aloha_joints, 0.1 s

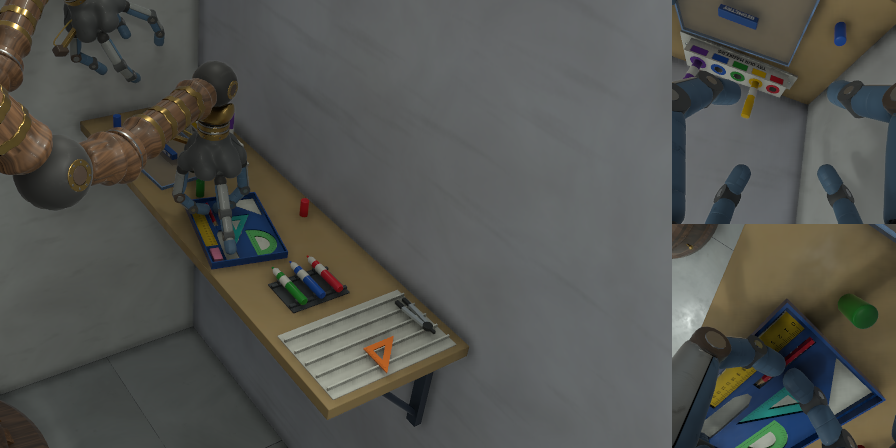R joints -8 29 -33 68 15 -93 43, 660 61 775, 0 0 -100, 100 -9 0, 6, tips 0 -12 162, 144 0 159, 0 13 163, -141 0 162. L joints -69 36 109 130 -13 -84 -68, 592 394 973, 56 17 -81, -82 26 -51, 115, tips 0 67 179, 67 0 179, 0 -67 179, -67 0 179. Torso joints 475. Camera 152 -1278 1770, 42 70 -57, 89 -44 11
[-1.212, 0.625, 1.906, 2.264, -0.224, -1.466, -1.188, 0.59, 0.000, 0.067, 0.179, 0.067, 0.000, 0.179, 0.000, -0.067, 0.179, -0.067, 0.000, 0.179, -0.137, 0.506, -0.568, 1.188, 0.262, -1.617, 0.748, 0.03, 0.000, -0.012, 0.162, 0.144, 0.000, 0.159, 0.000, 0.013, 0.163, -0.141, 0.000, 0.162, 0.475]

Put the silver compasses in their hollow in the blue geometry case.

[-1.212, 0.625, 1.906, 2.264, -0.224, -1.466, -1.188, 0.59, 0.000, 0.067, 0.179, 0.067, 0.000, 0.179, 0.000, -0.067, 0.179, -0.067, 0.000, 0.179, -0.133, 0.506, -0.569, 1.193, 0.263, -1.624, 0.741, 0.03, 0.000, -0.012, 0.163, 0.146, 0.000, 0.158, 0.000, 0.013, 0.163, -0.147, 0.000, 0.157, 0.475]
